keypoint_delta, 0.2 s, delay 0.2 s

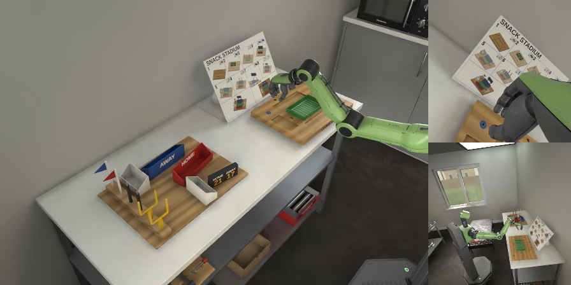R 265 892 1337, -2 99 16, -66 -13 74, 21, tips 15 28 124, 21 63 125, 4 64 125, -13 65 122. Base. Camera 1917, 0 65 76, 100 0 0

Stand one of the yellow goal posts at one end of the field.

R505497501493499507505501493t500503500i500498500m500498500r500500500 B524500506
